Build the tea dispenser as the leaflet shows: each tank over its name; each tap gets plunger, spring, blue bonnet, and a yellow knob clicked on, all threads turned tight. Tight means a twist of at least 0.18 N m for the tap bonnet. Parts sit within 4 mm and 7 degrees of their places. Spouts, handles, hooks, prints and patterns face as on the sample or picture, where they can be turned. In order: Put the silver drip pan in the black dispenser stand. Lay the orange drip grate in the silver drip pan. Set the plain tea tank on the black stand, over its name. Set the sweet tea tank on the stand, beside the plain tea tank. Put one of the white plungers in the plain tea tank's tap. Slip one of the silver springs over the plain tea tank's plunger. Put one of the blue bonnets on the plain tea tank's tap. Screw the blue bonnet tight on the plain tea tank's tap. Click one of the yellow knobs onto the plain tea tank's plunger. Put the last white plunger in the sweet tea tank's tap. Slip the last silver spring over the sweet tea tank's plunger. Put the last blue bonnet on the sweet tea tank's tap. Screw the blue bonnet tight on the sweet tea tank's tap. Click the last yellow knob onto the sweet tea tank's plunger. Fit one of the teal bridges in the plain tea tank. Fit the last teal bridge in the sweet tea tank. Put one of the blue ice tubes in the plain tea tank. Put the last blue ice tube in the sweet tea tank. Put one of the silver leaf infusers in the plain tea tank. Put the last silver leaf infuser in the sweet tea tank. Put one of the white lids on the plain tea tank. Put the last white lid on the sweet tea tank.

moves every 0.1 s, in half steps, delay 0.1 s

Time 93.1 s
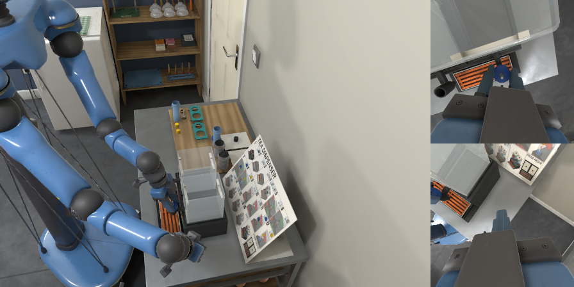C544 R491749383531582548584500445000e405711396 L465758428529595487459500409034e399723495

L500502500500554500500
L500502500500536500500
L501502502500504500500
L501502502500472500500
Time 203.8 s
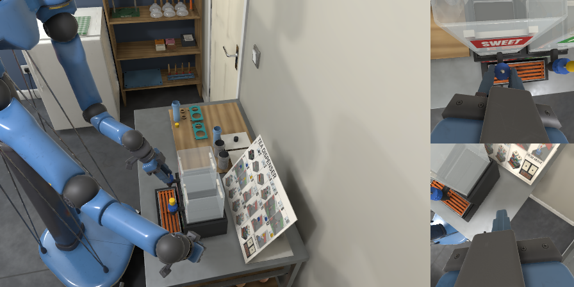C544 R491749383531582548584500445000e405695397 L457758463550587497494500400032e376724523

L505504502500528500500
L505504502500528500500
L505504502500518500500
hold
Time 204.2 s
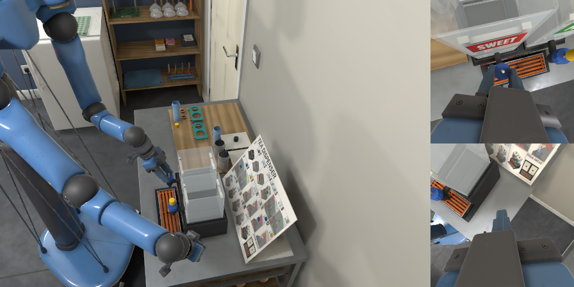C544 R491749383531582548584500445000e405695397 L458758463548587487475500403032e374725526

hold
L504504500502510499500
L504504500502520499500
L504504500500524500500
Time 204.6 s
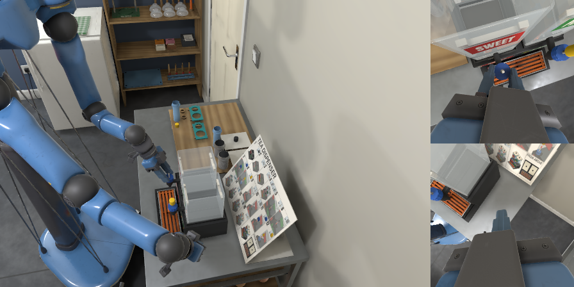C544 R491749384531582548584500445000e405695397 L458758463547587485470500405032e374725527

L504504500500524500500
hold
L505504502500506500500
hold
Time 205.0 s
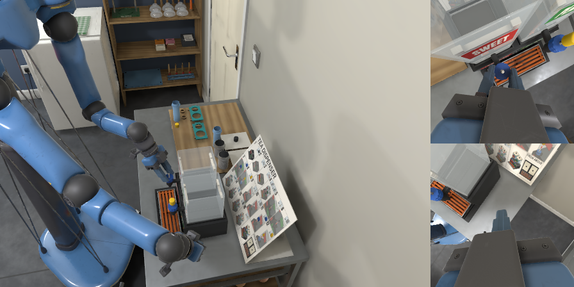C544 R491749384531582548584500445000e405695397 L458758463545587479459500409032e374725528

hold
L503500501500500500500
hold
hold
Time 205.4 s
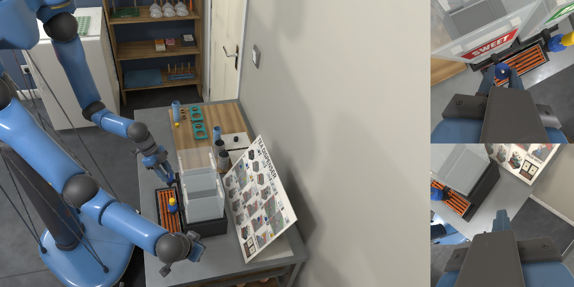C544 R491749383531582548584500445000e405695397 L458758463545587479459500409032e374725528

hold
L500500500
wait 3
L500500500500500500512
hold
hold
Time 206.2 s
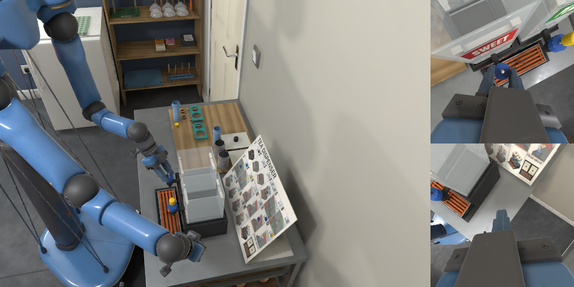C544 R491749384531582548584500445000e405695397 L458758463545587479459500409032e374725528

hold
hold
hold
hold
L488492506
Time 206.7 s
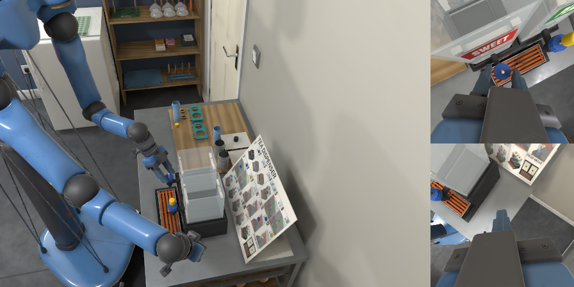C544 R491749384531582548584500445000e405695397 L458758463545587479459500409044e374725528

L470482515500500500492
L459476539501494502500
L456472567500482504500
L466480587501472506500
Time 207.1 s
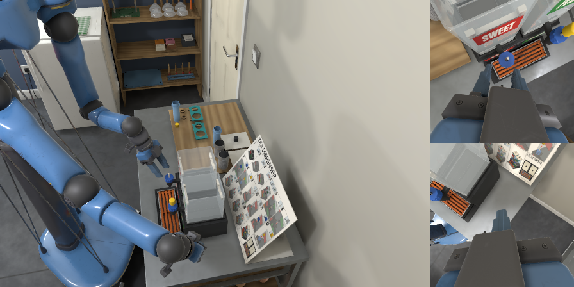C544 R491749383531582548584500445000e405695397 L450753472545587482464499407040e367726534

L482494597502468508500
L494504602502466508500
L498510602501464506500
L499516599500464504500
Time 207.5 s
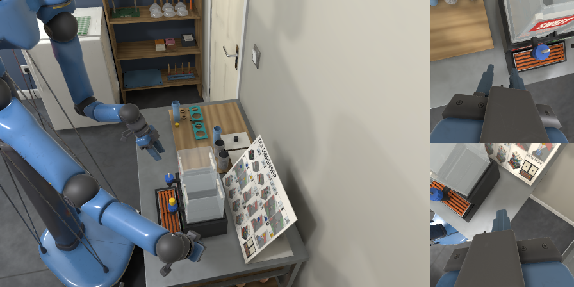C544 R491749384531582548584500445000e405695397 L447753493543590493489498401036e360727540

L500524601501464502500
L500528601500464500500
L501532598500464500500
L502534597502464499500
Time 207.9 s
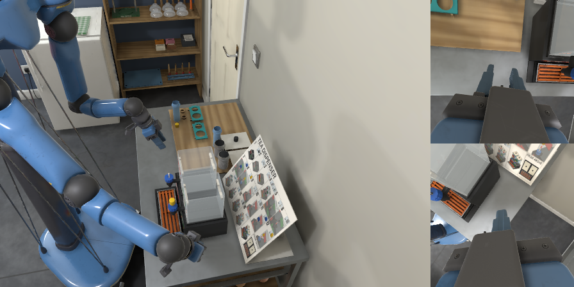C544 R491749384531582548584500445000e405695397 L447759516542590504516497401036e351726544

L504534597502464499500
L505534594500464500500
L506534591501464502500
L508536590501464502500
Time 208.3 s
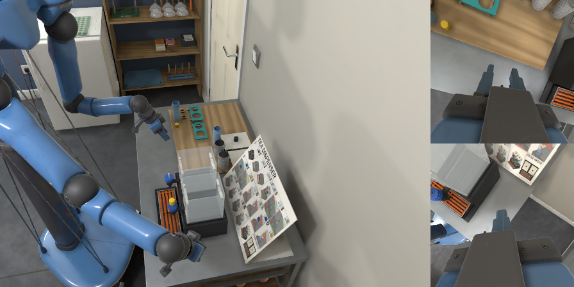C544 R491749384531582548584500445000e405695397 L448767537539591516543497410036e347726542

L510536589501464502500
L511536588501464502500
L515534587501466502500
L515534587501466502500
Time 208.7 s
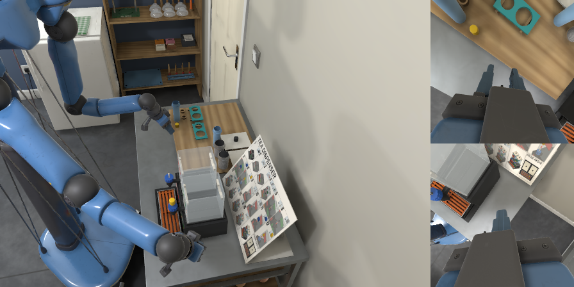C544 R491749384531582548584500445000e405695397 L450775556532591525565498424036e352726539

L512536586501464502500
L512536586501464502500
L514534585501464502500
L511528575501468502500
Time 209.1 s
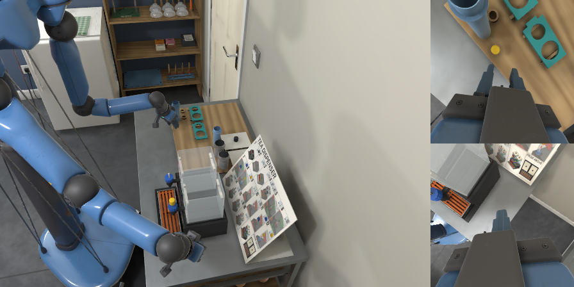C544 R491749384531582548584500445000e405695397 L453783575522592533584499445036e361727540

L508522556501476502500
L506514535501486502500
hold
hold
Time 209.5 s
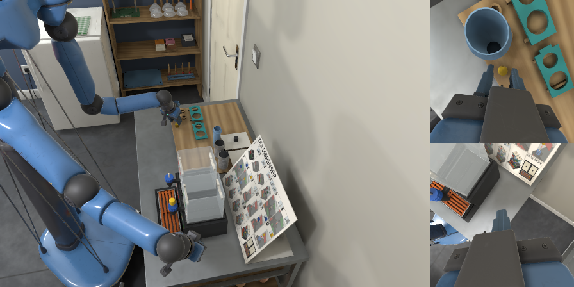C544 R491749384531582548584500445000e405695397 L454786584517592535590500456036e367727541

L499498498
hold
L500502500
L502514499
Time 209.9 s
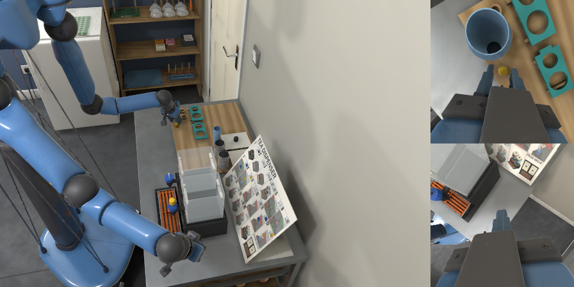C544 R491749384531582548584500445000e405695397 L454786583517592535589500455036e367727541

L502526499
L502528499499500498500
L502524499
L500514500
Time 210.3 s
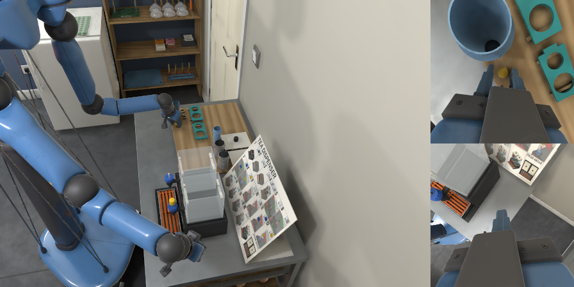C544 R491749384531582548584500445000e405695397 L455792583518592535589500455036e368727541

hold
hold
L500498500500500500464
hold
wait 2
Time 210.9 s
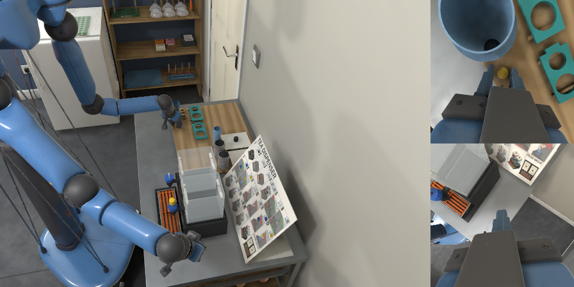C544 R491749384531582548584500445000e405695397 L455793583518592535589500455022e368727541

hold
hold
L500496496
L499478480500502500500
R500496504 L497462459500506500500
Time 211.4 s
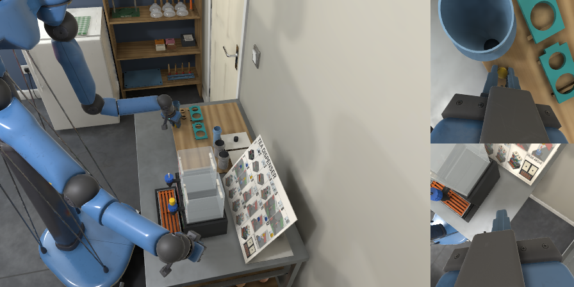C544 R491749384531582548584500445000e405695397 L455792582518592535589500455021e367727541

R504480525504496498500 L498454434500512500500
R508462547507490496500 L501452414500520500500
R512446568511486495500 L501456405500526500500
R516436584512484494500 L502462402498530501500
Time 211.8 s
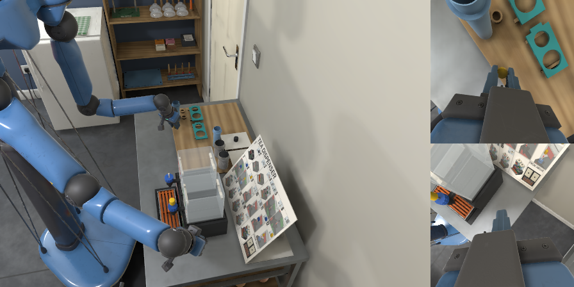C544 R493743391530580552586500449000e405696400 L455781566522592533583500445021e361727540

R518434588512484494500 L503466400498532501500
R518434588513484495500 L505464399500532500500
R517440590512486496500 L503462400500532500500
R517450595509488495500 L503462400498530501500
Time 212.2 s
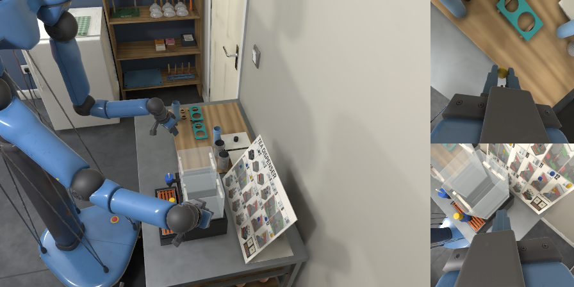C544 R497729410527573562592501460000e409695406 L455773544529592527568500427021e359727540

R515464600507492496500 L501462401498530501500
R516474602505494497500 L501460401498532501500
R515484605504496498500 L501458401498530501500
R516492606 L501456401498530501500
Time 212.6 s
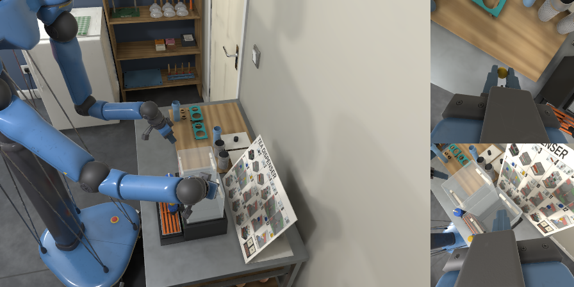C544 R500722432524570567594500466000e411697416 L455764522534592520549500413021e363727539

R515502605504498498500 L501456401498530501500
R514508603504496498500 L499456402498530501500
R511514597504494498500 L498456400500530500500
R509518585504496498500 L501458401500530500500
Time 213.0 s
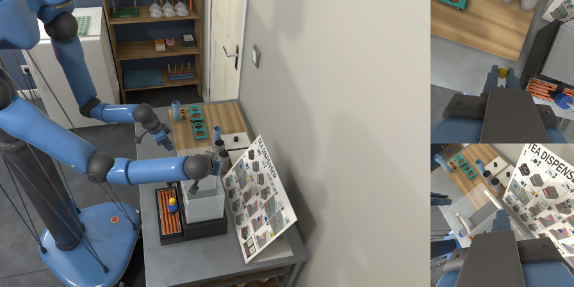C544 R503722456523568569595500468000e412697426 L455755501537592511528500404021e370726533

R507532557 L505464399498528501500
R503540528502498499500 L508470397498528501500
R502536508 L514476399500526500500
R500526500 L518484403500522500500
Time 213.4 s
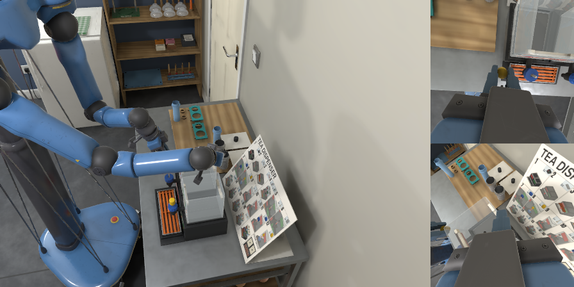C544 R505730467522567571595500470000e412697429 L456747478539592503507500400021e379723523

R499520498 L516492422499516498500
R497520499 L512498449499510498500
L506500477
L504502495
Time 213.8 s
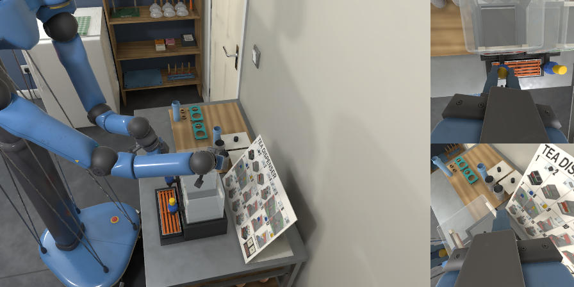C544 R505732467523566571595499470000e412697429 L459746463540592499496500400021e384721516

hold
hold
hold
hold
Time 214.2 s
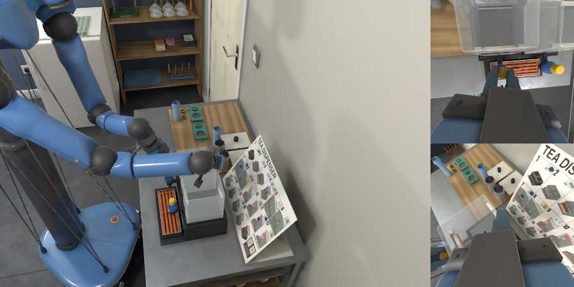C544 R505732467524566571595499470000e412698429 L459746463540592498497500400021e384721516

L504500500
L506502499
hold
hold
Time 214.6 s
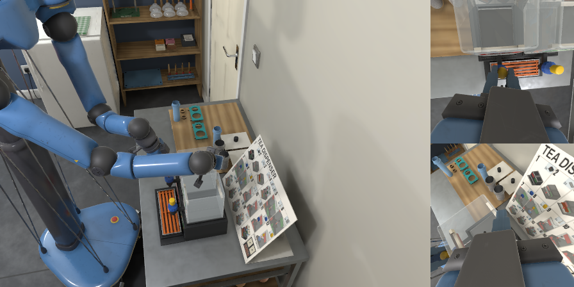C544 R505732467524566571595499470000e412698429 L460746463540592499497500400021e384721516

hold
L498504501
L492508502498502501500
L494514501
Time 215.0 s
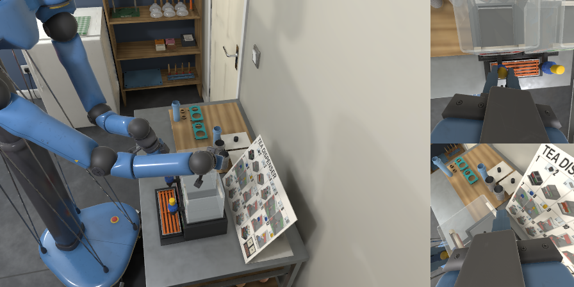C544 R505732467524566571595499470000e412698429 L458747463540592498496499400021e383721517

L500516500
L504516498
L504514498
hold
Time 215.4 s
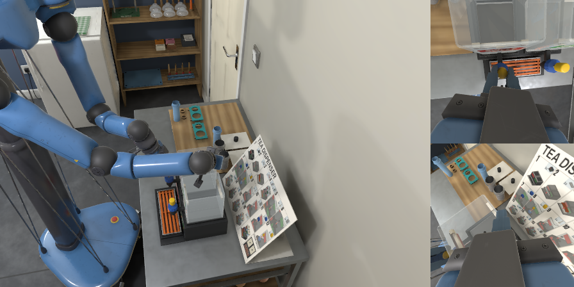C544 R505732467524566571595499470000e412698429 L458750463540592498496499400021e382722518

L503504501501500502500
hold
hold
L502508499
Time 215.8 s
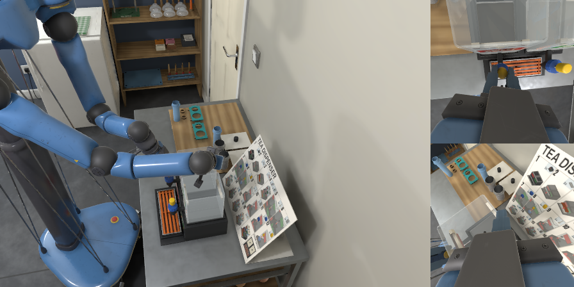C544 R505732467524566571595499470000e412698429 L458750463539592498496499400021e382722518

L502512499
L502514499
L502516499
L502522499
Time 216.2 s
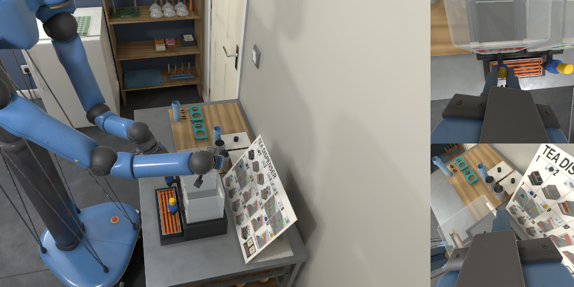C544 R505732467523566571595499470000e412697429 L458751463540592498496499400021e382722518

L502526499
hold
L502526499
hold
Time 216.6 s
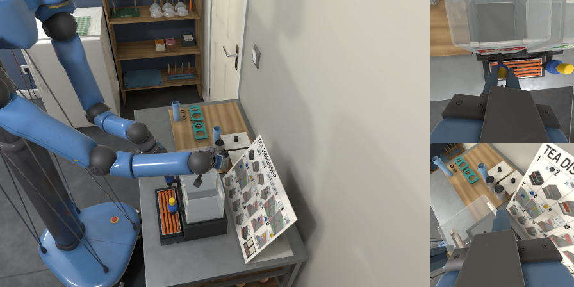C544 R504732467524566571595498470000e412698429 L458751463541591498496499400021e381722518

hold
L500518500
L500508500
L500500500
L502492499
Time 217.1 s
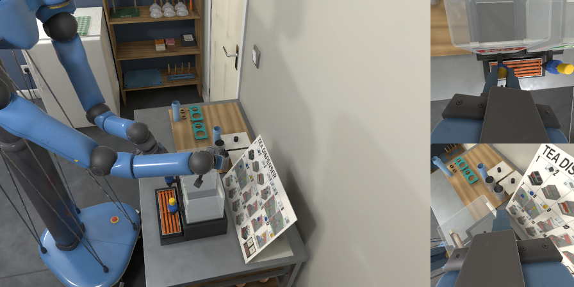C544 R505732467524566571595499470000e412698429 L458751463540592498496500400021e382722518

L502490499
hold
hold
L499500498
L499504498500500500513
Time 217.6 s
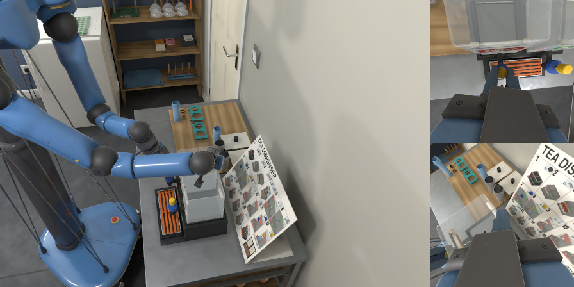C544 R505732467524566571595499470000e412698429 L459751463539592498496499400021e382722518

L499504498
hold
L502500499
R498516501 L503496501500498500500
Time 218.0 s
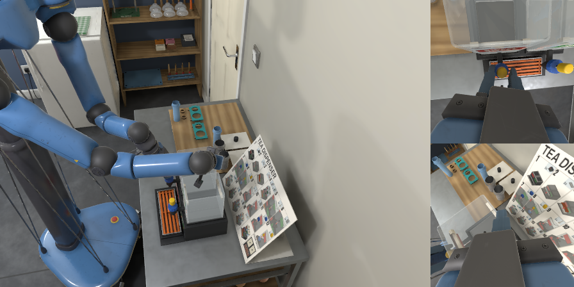C544 R505732467524566571595499470000e412698429 L458751463539592498496499400034e382722518

R500496500 L500478504498490501500
R499470494 L496460511497482504540
R499450476498502501500 L490462534497474504540
R493452452496504502500 L483476560497468504528
